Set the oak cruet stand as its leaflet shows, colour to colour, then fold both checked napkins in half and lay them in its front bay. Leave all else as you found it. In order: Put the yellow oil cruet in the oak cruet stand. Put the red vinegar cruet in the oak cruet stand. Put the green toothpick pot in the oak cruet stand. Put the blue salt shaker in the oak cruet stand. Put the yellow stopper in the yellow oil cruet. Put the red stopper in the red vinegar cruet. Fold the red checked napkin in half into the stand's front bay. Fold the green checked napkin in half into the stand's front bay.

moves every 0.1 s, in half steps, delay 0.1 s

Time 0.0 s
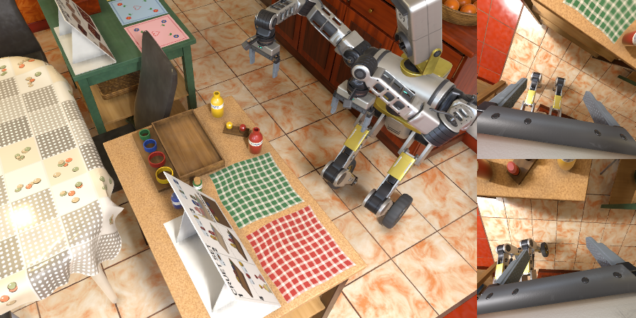C551 R526756571500600500429500570110e567717628 L593742487500600500429500570110e651719457

hold
R500496500 L500496500
R500486500e500486500 L500486500e500486500
R500472500e500472500 L500472500e500472500
R500460500e500460500 L500460500e500460500
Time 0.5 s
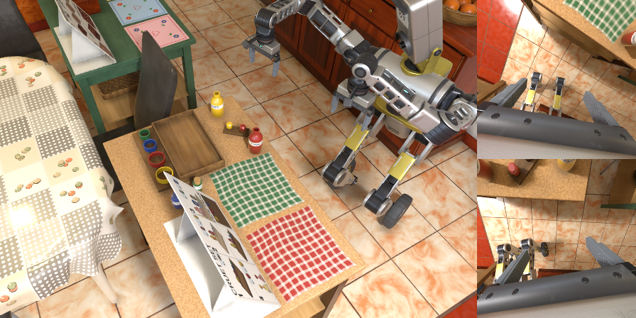C551 R526753571500600500429500570110e567714628 L593739487500600500429500570110e651716458

R500452500e500454498 L500452500e500454502
R500448500e500452498 L500448500e500452504
R500454500e500456498 L500454500e500456502
R500460500e500458500 L500460500e500460500
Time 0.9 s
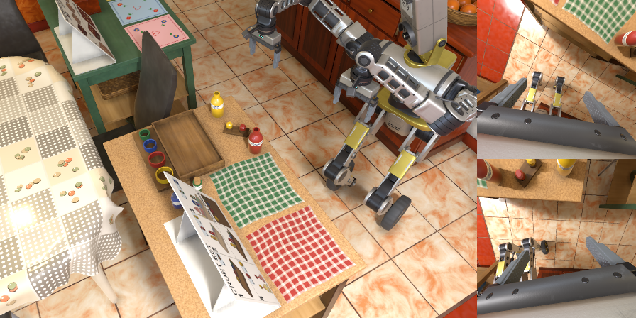C551 R526742571500600500429500570110e568704628 L593728487500600500429500570110e650706458

R500462500e500460500 L500460500e500460500
R500460500e500460500 L500460500e500460500
R500460500e500460500 L500460500e500460500
R500460500e500460500 L500462500e500460500
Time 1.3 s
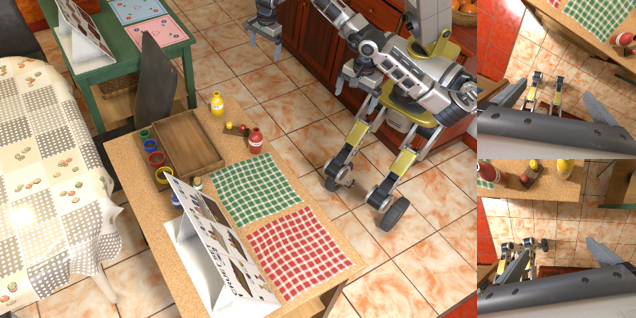C551 R526734571500600500429500570110e568695628 L593719487500600500429500570110e650697458

R500462500e500462500 L500462500e500462498
R500460500e500460500 L500460500e500460500
R500460500e500460500 L500460500e500460500
R500462500e500462500 L500462500e500462500
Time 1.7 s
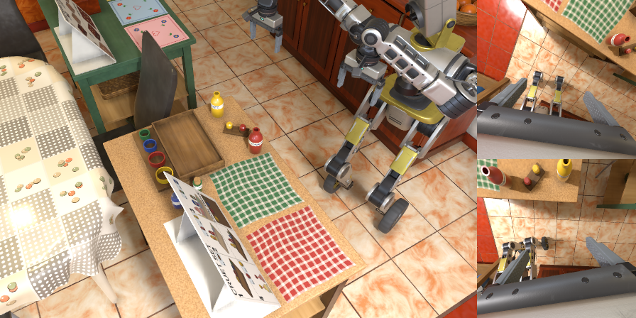C551 R526725571500600500429500570110e568687628 L593711487500600500429500570110e651688458

R500470500e498466502 L500470500e500466496
R500482500e498476504 L500482500e501474494
hold
hold
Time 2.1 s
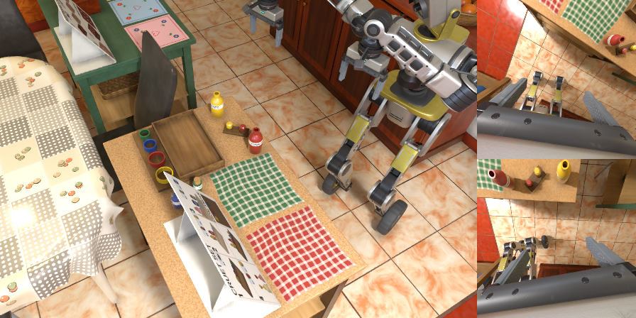C551 R526721571500600500429500570110e567681628 L593706487500600500429500570110e651683457

hold
L500496500
hold
hold
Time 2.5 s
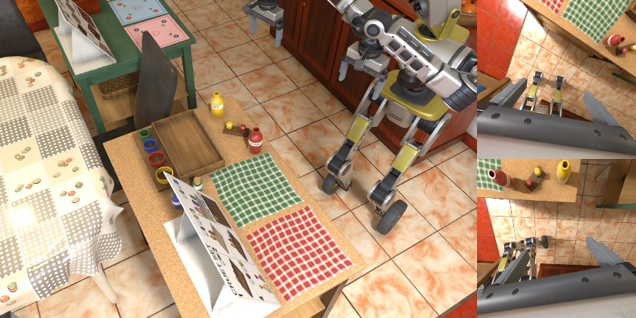C551 R526721571500600500429500570110e567682628 L593706487500600500429500570110e651683457

hold
R498502504500502502500 L500500500
R497504508500504504500
R495506512498506504500e507504511
R495510514498508504500e509504513
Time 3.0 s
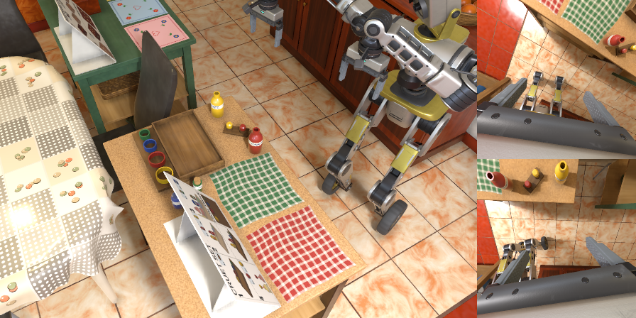C551 R526722572498600499431499572110e568683630 L593706487500600500429500570110e651683457

R493512513497508506500e509510515
R491516515497510508500e508514517
R491518515497510508500e508516519
R493520515497510508500e508520519
